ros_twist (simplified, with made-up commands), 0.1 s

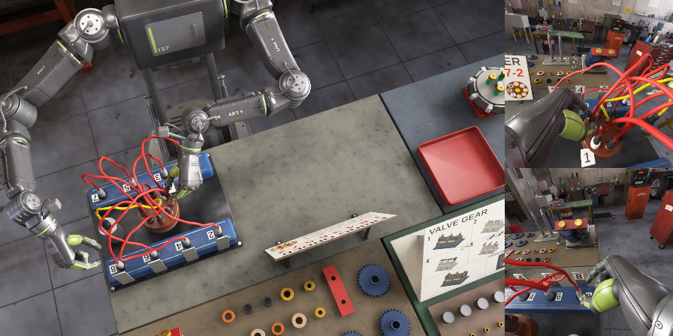R 626 -367 167, 12 66 -74, 98 -20 -3, 12, tips 15 28 124, 15 66 125, 6 45 73, -10 41 65, -22 40 59. L 518 -142 179, 13 -67 -73, -98 -19 0, 2, tips 15 -35 124, 16 -60 126, 7 -45 63, -10 -43 56, -22 -41 51. Base. Camera 1036 -58 1458, -38 12 -92, 29 96 0

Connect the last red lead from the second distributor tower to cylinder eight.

right_twist: {linear: {x: -0.068, y: -0.044, z: 0.017}, angular: {x: -0.35, y: -0.08, z: 0.55}}
right_gripper: {position: 0.012}
right_thumb: {thumb_x: 0.000, thumb_y: 0.000, thumb_z: 0.000}
right_index: {index_x: 0.000, index_y: 0.000, index_z: 0.000}
right_middle: {middle_x: 0.001, middle_y: -0.012, middle_z: 0.010}
right_ring: {ring_x: 0.000, ring_y: -0.011, ring_z: 0.007}
right_little: {little_x: 0.000, little_y: 0.000, little_z: 0.000}
left_twist: {linear: {x: 0.000, y: 0.000, z: 0.000}, angular: {x: 0.00, y: 0.00, z: 0.00}}
left_gripper: {position: 0.000}
left_thumb: {thumb_x: 0.000, thumb_y: 0.000, thumb_z: 0.000}
left_index: {index_x: 0.000, index_y: 0.000, index_z: 0.000}
left_middle: {middle_x: 0.000, middle_y: 0.000, middle_z: 0.000}
left_ring: {ring_x: 0.000, ring_y: 0.000, ring_z: 0.000}
left_little: {little_x: 0.000, little_y: 0.000, little_z: 0.000}
cmd_vel: {linear: {x: 0.000, y: 0.000}, angular: {z: 0.00}}
